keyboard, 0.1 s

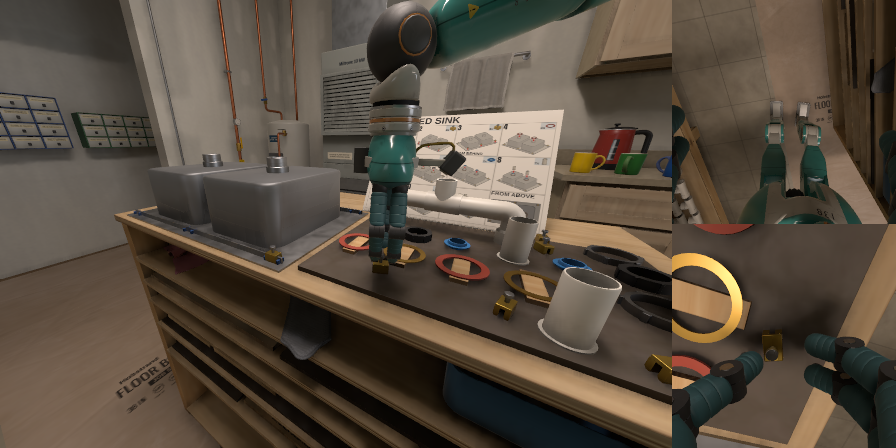R 68 140 296, 0 100 0, -19 0 -98, 27, tips 0 -23 145, 12 22 146, -12 21 146. L -309 -151 107, 0 100 0, 70 0 72, 126, tips 0 75 145, 12 -74 147, -12 -74 147. Base. Head -46 20. Camera 198, 0 34 94, 100 0 0

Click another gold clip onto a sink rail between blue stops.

R> f2 w1 x1
